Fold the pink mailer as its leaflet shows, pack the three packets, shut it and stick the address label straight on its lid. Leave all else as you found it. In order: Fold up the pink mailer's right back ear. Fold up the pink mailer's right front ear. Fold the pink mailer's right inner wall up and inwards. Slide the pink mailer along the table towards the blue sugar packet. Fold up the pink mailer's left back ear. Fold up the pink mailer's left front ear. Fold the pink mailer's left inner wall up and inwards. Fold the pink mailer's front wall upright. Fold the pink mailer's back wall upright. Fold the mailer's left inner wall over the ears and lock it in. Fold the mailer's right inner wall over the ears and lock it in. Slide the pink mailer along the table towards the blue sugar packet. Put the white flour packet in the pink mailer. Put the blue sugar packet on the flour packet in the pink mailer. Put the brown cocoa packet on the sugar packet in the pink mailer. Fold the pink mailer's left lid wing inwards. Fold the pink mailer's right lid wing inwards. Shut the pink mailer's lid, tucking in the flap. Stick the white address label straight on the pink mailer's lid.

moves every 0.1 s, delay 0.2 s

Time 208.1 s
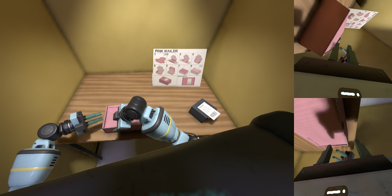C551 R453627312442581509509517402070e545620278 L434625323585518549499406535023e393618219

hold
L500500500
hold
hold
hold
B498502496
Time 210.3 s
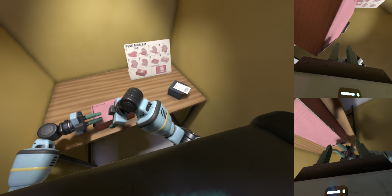C551 R450618313442581506510514402070e540616282 L433625323585518549499406535023e392618219

hold
R515500518510500503489 L499499503506512513500
R530501536520500505477 L497498507512525526500
R536501544523500506500 L495497510514529531500
R536501544523500506485e548504499 L494498509514529531503
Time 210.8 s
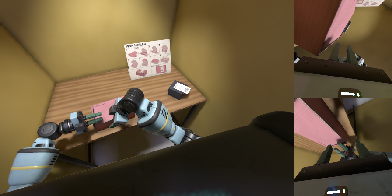C551 R453618316441580511510520403064e543617282 L434625324587522544509405531023e391616223

R536500541523500506500e549502496 L492497508514529531500
R537499538523500506491e547501492 L491497509513529531500
R539499535521500505500e546499490 L490497511513529531500
R541500531518500503500e545496490 L490497512514529530500
R544500526514500500500e543491493 L490496513514529530500
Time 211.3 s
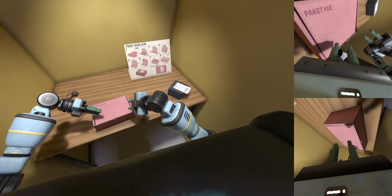C551 R473618339433561542505561421026e569619280 L430623329575565508566426484026e384600248

R547502521510500497500e542487495 L489496513514529531500
R549502517508500495500e543484495 L488495514514529531500
R550503514507500495500e543482493 L488494515514528531500
R551502514507500495500e542479491 L489493516514529531500
R551502514508501495500e541476490 L490492515513527528500
